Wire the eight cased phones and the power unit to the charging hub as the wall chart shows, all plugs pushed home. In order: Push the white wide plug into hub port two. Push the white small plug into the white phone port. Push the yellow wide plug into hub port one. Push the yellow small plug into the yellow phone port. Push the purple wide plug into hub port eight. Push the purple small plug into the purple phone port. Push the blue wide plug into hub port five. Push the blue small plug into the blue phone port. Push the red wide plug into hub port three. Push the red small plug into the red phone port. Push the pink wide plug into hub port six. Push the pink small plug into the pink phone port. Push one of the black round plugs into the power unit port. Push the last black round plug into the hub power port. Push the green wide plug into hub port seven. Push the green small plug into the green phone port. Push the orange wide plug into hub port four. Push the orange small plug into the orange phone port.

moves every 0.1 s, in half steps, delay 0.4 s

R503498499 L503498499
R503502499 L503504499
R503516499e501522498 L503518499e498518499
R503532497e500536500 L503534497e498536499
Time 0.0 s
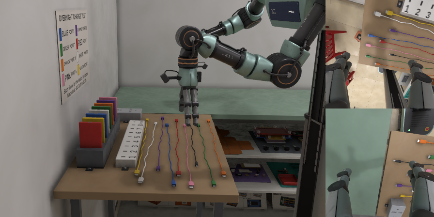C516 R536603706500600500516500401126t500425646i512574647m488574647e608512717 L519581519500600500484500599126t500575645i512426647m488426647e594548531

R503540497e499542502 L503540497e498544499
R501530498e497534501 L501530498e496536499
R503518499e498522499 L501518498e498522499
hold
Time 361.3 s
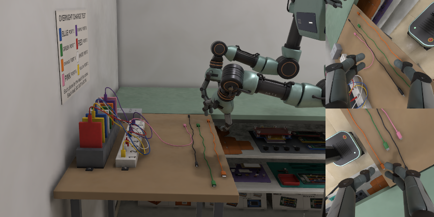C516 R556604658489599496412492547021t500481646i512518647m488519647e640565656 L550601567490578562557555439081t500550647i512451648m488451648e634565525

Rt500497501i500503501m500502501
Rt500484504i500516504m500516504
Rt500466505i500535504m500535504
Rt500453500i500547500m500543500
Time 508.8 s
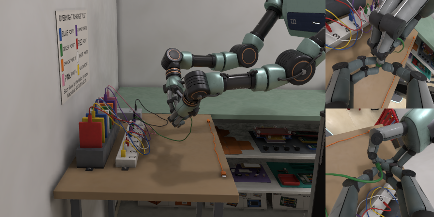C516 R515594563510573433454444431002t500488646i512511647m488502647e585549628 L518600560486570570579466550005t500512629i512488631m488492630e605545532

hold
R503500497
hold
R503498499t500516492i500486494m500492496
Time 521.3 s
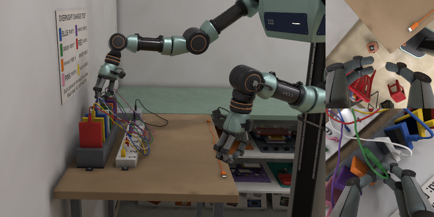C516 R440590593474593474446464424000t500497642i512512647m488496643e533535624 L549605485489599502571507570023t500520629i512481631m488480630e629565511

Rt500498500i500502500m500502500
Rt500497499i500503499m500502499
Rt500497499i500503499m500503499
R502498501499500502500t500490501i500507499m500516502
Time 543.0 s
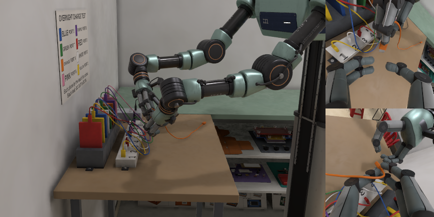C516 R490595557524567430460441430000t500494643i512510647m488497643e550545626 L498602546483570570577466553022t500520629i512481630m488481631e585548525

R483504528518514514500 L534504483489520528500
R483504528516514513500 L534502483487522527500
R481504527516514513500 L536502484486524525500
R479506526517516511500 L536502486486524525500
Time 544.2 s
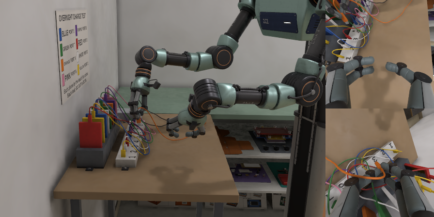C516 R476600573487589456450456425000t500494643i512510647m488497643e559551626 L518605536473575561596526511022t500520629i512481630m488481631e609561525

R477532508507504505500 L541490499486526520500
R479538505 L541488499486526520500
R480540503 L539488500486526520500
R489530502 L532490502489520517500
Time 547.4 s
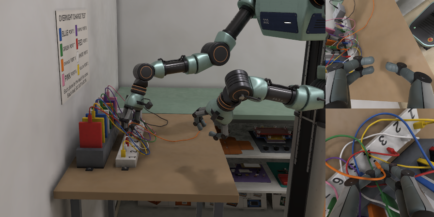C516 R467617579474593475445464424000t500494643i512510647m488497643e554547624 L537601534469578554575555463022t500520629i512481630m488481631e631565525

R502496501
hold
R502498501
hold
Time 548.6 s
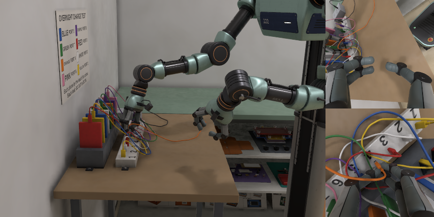C516 R467618579474593475445465424000t500494643i512510647m488497643e554547624 L537601534469578554575555463022t500520629i512481630m488481631e631565525

R504518506
R506522507
R506522507
R508524507
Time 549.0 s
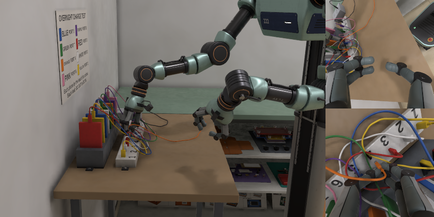C516 R467619579474593474446464424000t500495643i512510647m488497643e554547624 L537601534469578554575555463022t500520629i512481630m488481631e631565525

R508526507
R508528507503500497500
R506524507
R508524507t500522486
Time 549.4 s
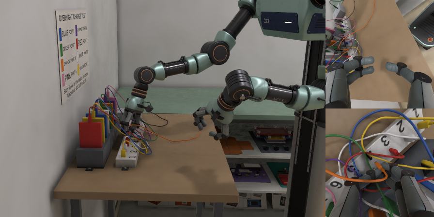C516 R467620579474593474446464424000t500496642i512511647m488497643e553547624 L537601534469578554575555463022t500520629i512481630m488481631e630565525

hold
hold
R505510504501500498500
R504500501500500500500
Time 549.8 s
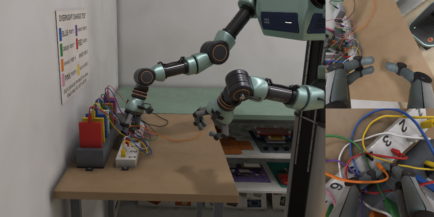C516 R467621579474593475446464424000t500497641i512512647m488496643e553546624 L537600534469578554575555463022t500520629i512481630m488481631e630565525

R504498501
Ri500472486m500486491
Rt500514492i500479490m500494495
Rt500497500i500494496m500510501
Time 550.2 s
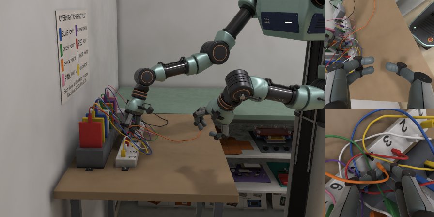C516 R467621579474593474446464424000t500497641i512512647m488496643e553546624 L537601534469578554575555463022t500520629i512481630m488481631e630565525

Rt500485504i500505499m500520504
Rt500483504i500506499m500519504
Rt500483504i500506499
Rt500488502i500504500m500507501
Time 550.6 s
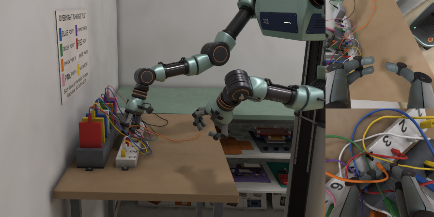C516 R467621579474593474446464424000t500497642i512512647m488496643e554547624 L536601534469578554575555463022t500520629i512481630m488481631e631565525

Rt500492501i500501500
hold
Rt500495501
hold
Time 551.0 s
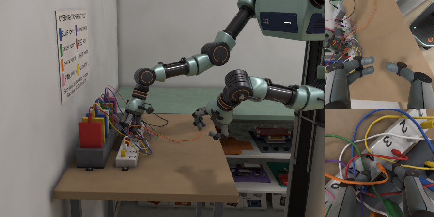C516 R467621579474593475446464424017t500482645i512517646m488515646e554547624 L537601534469578554575555463022t500520629i512481630m488481631e631565525

Rt500497501
hold
Rt500498502
hold
R506502507t500499501
R509502510501500498500t500499501
R512482513
R515456512t500498501
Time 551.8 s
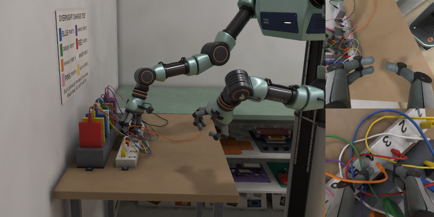C516 R467621579474593475446464424022t500479646i512518646m488518646e554547624 L537601534469578554575555463022t500520629i512481630m488481631e631565525

R522440509496502499500
R532438500494504493500i500499500
R549446485491508484500t500502499
R561454476488512476500
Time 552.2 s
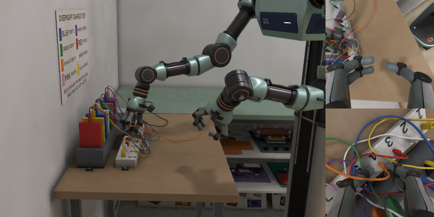C516 R469619581475594475446465424023t500479647i512519646m488518646e556549625 L536601534469578554575555463022t500520629i512481630m488481631e631565525

R564464484489518474500
R558474501490522477500
R550486526495526481500
R543494549501532486500
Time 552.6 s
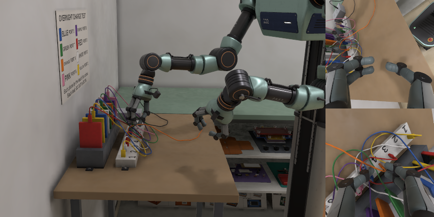C516 R478606579481594471440465428022t500479646i512518646m488518646e562553625 L537601534469578554575555463022t500520629i512481630m488481631e631565525

R539500560506536490500
R536502563507536492500
R535502565509536493500
R533502564509536493500
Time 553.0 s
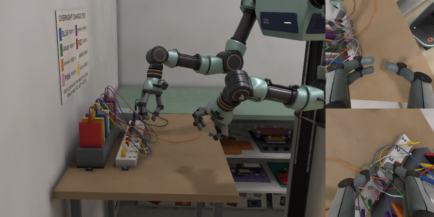C516 R489602581490594468423472443021t500480646i512518646m488518646e569556626 L536601534469578554575555463022t500520629i512481630m488481631e631565525

R534502562510536491500
R535502565510536491500
R534502562507536492500
R534502562507536492500
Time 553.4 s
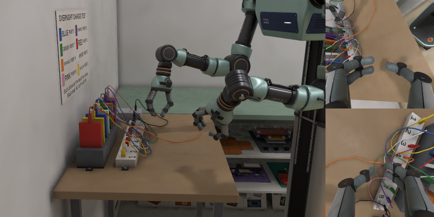C516 R497603595488596476409480464021t500480646i512518646m488518646e578561631 L537601534469578554575555463022t500520629i512481630m488481631e631565525

R533502560507534492500
R530502557507532492500
R524502544505524493500
R515500527503516497500
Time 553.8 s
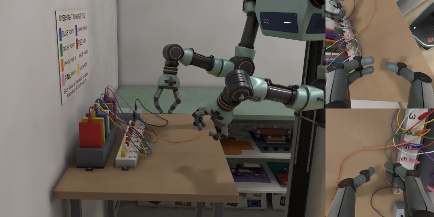C516 R504603609489598486401487490021t500480646i512518646m488518646e584564639 L537601534469578554575555463022t500520629i512481630m488481631e631565525

R508498512
hold
hold
hold
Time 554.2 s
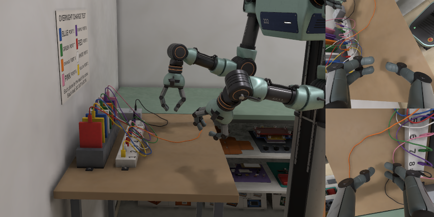C516 R510604620491599492401492510021t500480646i512518646m488518646e588565647 L537601534469578554575555463022t500520629i512481630m488481631e630565525

hold
hold
R501500503
R499500502
hold
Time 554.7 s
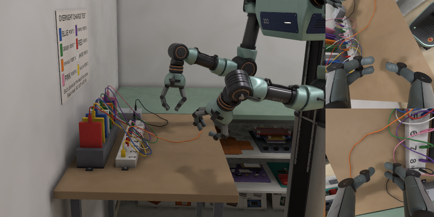C516 R510604620491599493401492512021t500480646i512518646m488518646e589565648 L536601534469578554575555463022t500520629i512481630m488481631e630565525

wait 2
B498501497
B494502487
B488505472
B482508458
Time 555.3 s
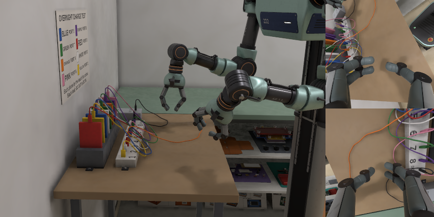C516 R510604621491599493401492512021t500480646i512518646m488518646e589565648 L536601534469578554575555463022t500520629i512481630m488481631e630565525

B476510446
B472511438
R504498500 B469513430
B468514428
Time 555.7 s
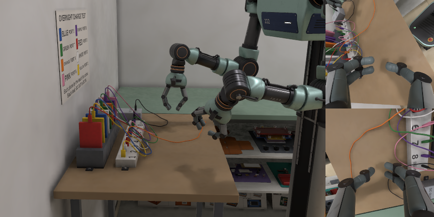C516 R513604625491599493402493516021t500480646i512518646m488518646e594565650 L536601537471578555574555460022t500520629i512481630m488481631e630565525

B468514428
B470514431
B474512438
B477510447
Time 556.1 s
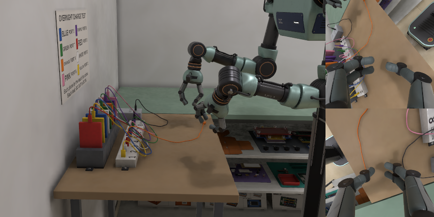C516 R534604646490599495406492534021t500480646i512518646m488518646e617565655 L540600555482579559565555447022t500520629i512481630m488481631e630565525

B481508458
B488505473
B495502487
hold
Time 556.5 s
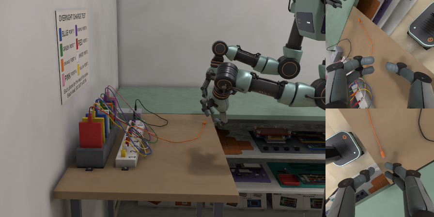C516 R560604662489599497415492552021t500480646i512518646m488518646e643565655 L548600572494579562553555435022t500520629i512481630m488481631e629565525

hold
hold
hold
hold
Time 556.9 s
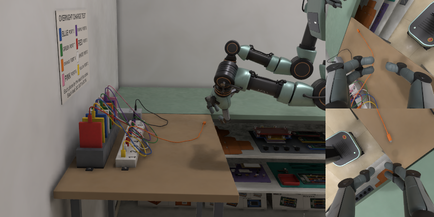C516 R573604668488599498420492560021t500480646i512518646m488518646e654565653 L553600580500578562547555431022t500520629i512481630m488481631e629565525

hold
hold
hold
hold
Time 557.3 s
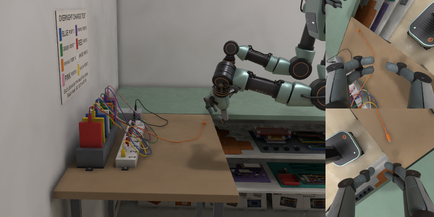C516 R572604668489599498420492560021t500480646i512518646m488518646e654565653 L551601580500579562547555431022t500520629i512481630m488481631e629565525

Lt500504505i500495505m500495504
Lt500518514i500481514m500481514
Lt500538518i500461517m500461517
Lt500546511i500457511m500457511
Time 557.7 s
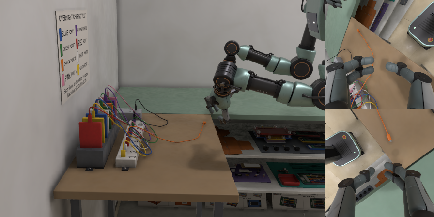C516 R572604668489599498420492560021t500480646i512518646m488518646e654565653 L552601580500578562547555431022t500520629i512481630m488481631e629565525

Li500465502m500465502
Lt500520497i500480498m500480498
Lt500508498
hold
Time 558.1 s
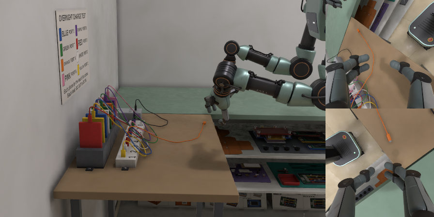C516 R572604668489599498420492560021t500480646i512518646m488518646e654565653 L552601580500578562547555431059t500538643i512462644m488462645e629565525

hold
Rt500495502i500505502m500506502
Rt500479505i500522505m500522505
Rt500463504i500536504m500536504
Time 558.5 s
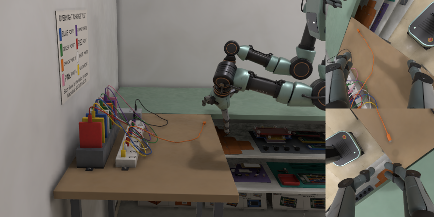C516 R572604668489599498420492560021t500480646i512518646m488518646e654565653 L552601580500578562547555431126t500575646i512427647m488427647e629565525

Rt500453498i500547498m500547498
Rt500464495i500537495m500537495
Rm500522495
Rt500492497
hold
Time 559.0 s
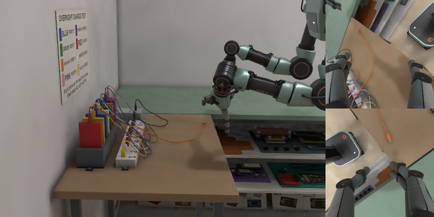C516 R572604668489599498420492560059t500461651i512537651m488537651e654565653 L552601580500578562547555431126t500575645i512426646m488426647e629565525

Rt500502500i500498500m500498500 Lt500497500i500503500m500503500
R499500497t500511500i500489500m500489500 L497496501t500489500i500511500m500511500
R495504496501498498500t500512500i500488500m500488500 L493494502t500488500i500512500m500512500
R487508495t500510499i500489499m500489499 L485492505503502499500t500489500i500511500m500511500
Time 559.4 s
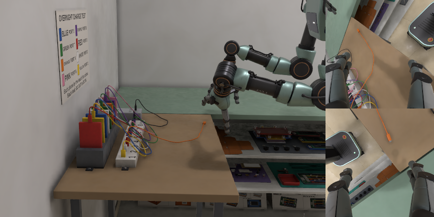C516 R572604668489599498420492560126t500426646i512573647m488573647e654565653 L552601580500578562547555431126t500575645i512426646m488426647e629565525

R481510495501496498500t500507499i500489499m500490499 L480490507t500492500i500511500m500511500
R479510492501496496500t500506500i500489500m500489500 L476488508503502499500t500494500i500511500m500511500
R479512492501496496500t500505500i500487500m500488500 L476488508503502497500t500495500i500511500m500511500
R479512492501496498500t500506500i500487497m500487498 L476488506505502498500t500494500i500511500m500511500
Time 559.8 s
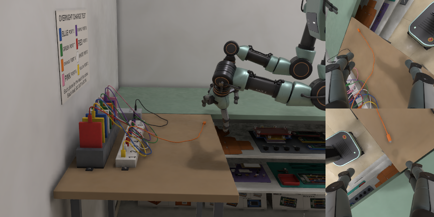C516 R572605668490599498420493559112t500435646i512564647m488564647e653565652 L551600580500578562547555431112t500566646i512436647m488436647e628565525

R481510493501496498500t500507500i500488493m500488493 L478488507504502500500t500493500i500512500m500511500
R483510493501496496500t500508500i500486485m500487487 L477488508503502499500t500492500i500512500m500511500
R481512493501496496500t500509499i500488487m500488487 L476488508503502499500t500491500i500512500m500512500
R479512492501496498500t500509495i500489492m500489491 L476488508503502499500t500491500i500512500m500512500
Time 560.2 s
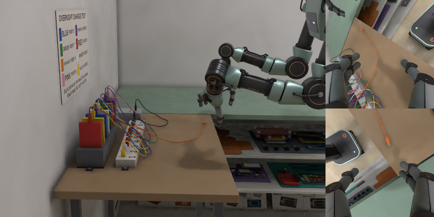C516 R567608667492600498418494557091t500443646i512551647m488551647e648564650 L546598582502577564547556431091t500557646i512449647m488449647e621564527

R479512492501496498500t500510491i500490497m500490496 L476488508503502499500t500491500i500512500m500512500
R481510493501496496500t500510488i500489499m500491499 L477488508504502500500t500491500i500512500m500513500
R481512493501496496500t500512488i500495499m500494499 L477488508504502500500t500489500i500512500m500513500
R481512495501496498500t500510493i500495500m500495500 L478488507503502499500t500488500i500506500m500506500
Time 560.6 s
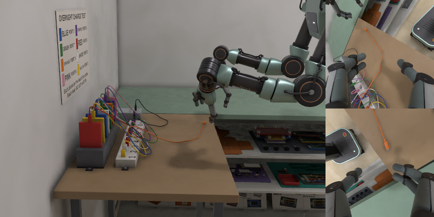C516 R563611665495600499416496555064t500452645i512532633m488533635e643563648 L540596584504575566546557432068t500548646i512463647m488462647e615563528

R483512493501496498500t500508497i500496500m500495500 L476486508503502499500t500487500i500505500m500505500
R487514495t500506499 L476488508503502499500t500487500
R489516496t500505500 L477488508503502499500t500497499i500504499m500505499
R491516496500498500500t500507500 L477488508503502499500t500497500i500501500m500501500
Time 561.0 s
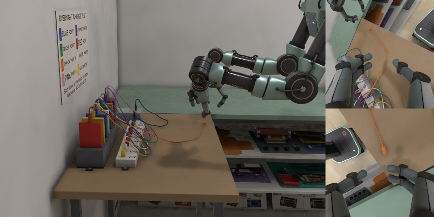C516 R558614664497600499415498552039t500466633i512521631m488523631e637562647 L535594585506573568546558433043t500537646i512477647m488477647e609561529

R493516497501498498500 L477488508503502499500t500497500
R493516497t500502500 L476488508503502499500m500499500
R491514496t500501498i500498499m500497499 L478488507503502499500
R493514497500498500500t500501500i500500501m500499500 L481488505504502500500
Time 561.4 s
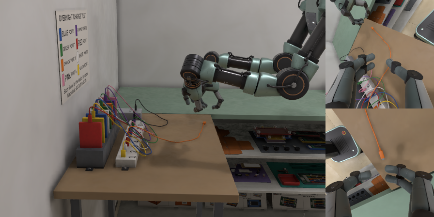C516 R554617663499600500414499550026t500475630i512518630m488518631e633560647 L529592587508572569545559433024t500523646i512482647m488482647e602558531

R497510497t500502499i500499499m500498499 L487492506
R499502497t500501500i500501500m500501500 L495496502
Rt500501500 L500496500500500500500
R502498501
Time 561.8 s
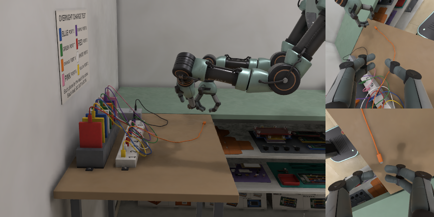C516 R552621662500600500413500550021t500479629i512517630m488517631e631559647 L523589589510570570545560434021t500520646i512482647m488482647e596554533

hold
hold
hold
hold
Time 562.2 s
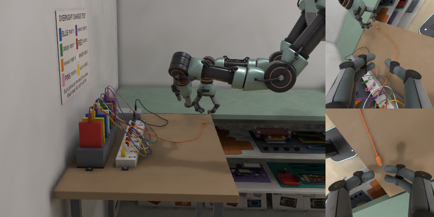C516 R551623662500600500413500549019t500481629i512517630m488517630e630558647 L521589590511569571545561434021t500520646i512482647m488482647e594553533

R503510499500502500500
R503524499500506500500
R503536499500508500500
R501540498500508500500
R501536498500506500500
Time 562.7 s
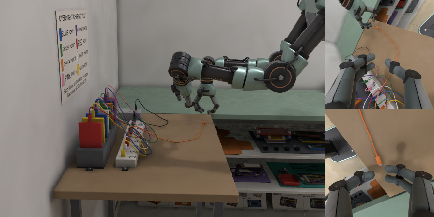C516 R551623662500600500413500549019t500481629i512517630m488517630e629558647 L521589590511569571545561434021t500520646i512482647m488482647e593553533

R503524499
R503516499
R503512499
hold
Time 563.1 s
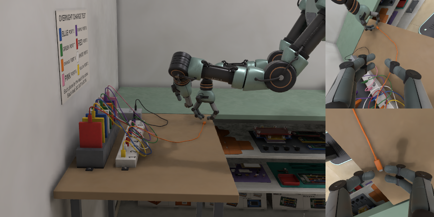C516 R551631661501600500416500554019t500481629i512517630m488517630e628558648 L521589590511569571545561434021t500520646i512482647m488482647e594553533

hold
R502498501
hold
hold
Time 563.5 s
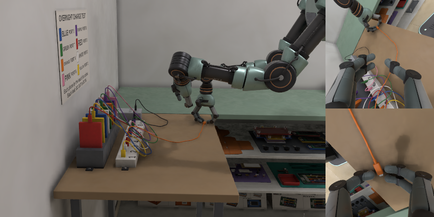C516 R551635661500600500416500554019t500481629i512517630m488517630e627557648 L521589590511569571545561434021t500520646i512482647m488482647e594553533

hold
R502500501
hold
R502500501t500504500i500496500m500496500
Rt500505500
Ri500496501m500496501
Rt500503501i500496501m500496501
Rt500503501i500496501m500496501
Rt500503500i500495500m500495500
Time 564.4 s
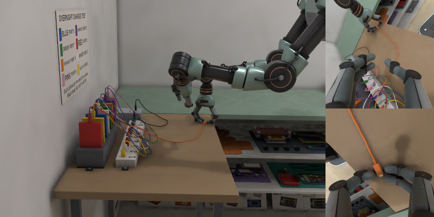C516 R551635661500600500416500554018t500482629i512517630m488517630e627557648 L521588590511569571545561434021t500520646i512482647m488482647e594553533

Rt500498500i500500499m500495500
Rm500495500
Rt500501499i500499499m500500499
Rt500505498i500496499m500499499
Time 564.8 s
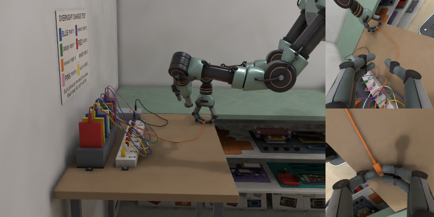C516 R551635661500600500416500554008t500487630i512512631m488512631e627557648 L521589590511569571545561434021t500520646i512482647m488482647e593553533

Rt500508496i500493497m500496497
Rt500509495i500492496m500494496
R503500499i500491496m500495497
Rm500498500 L502498501
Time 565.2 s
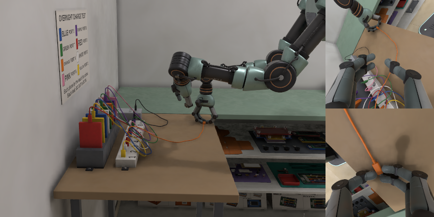C516 R551635661500600500416500554007t500486629i512512630m488507630e627557648 L521589590511569571545561434021t500520646i512482647m488482647e593553533

Ri500490496m500499500
Rm500499500
Rt500509495i500489495
hold
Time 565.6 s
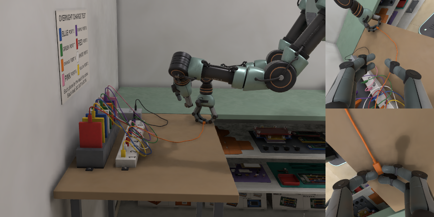C516 R551635661500600500416500554003t500488629i512512630m488503627e627557648 L521588590511569571545561434021t500520646i512482647m488482647e593553533

R503498499 L501498503
R503494499 L499498508
R501484498t500505497m500500501 L497500514
R500474496t500504498i500490495m500501501 L495500519
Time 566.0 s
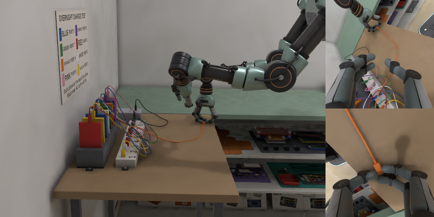C516 R551635661500600500416500554002t500488629i512512631m488502627e627557648 L521588590511569571545561434021t500520646i512482647m488482647e593553533

R495460485 L491498522
R487446473498500499500 L491500522
R480440464494500500500 L491500522
R475442458487502501500 L491500522
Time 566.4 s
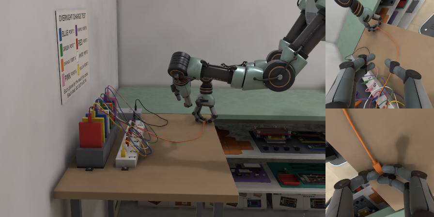C516 R551634661500600500416500554000t500490628i512512631m488502627e627557648 L521589591511569571545561434021t500520646i512482647m488482647e593552535

R473450453478502502500 L491500522
R473460449471504504500 L491500522
R471464448466504504500 L493500523
R470466445464504503500m500500501 L493502523
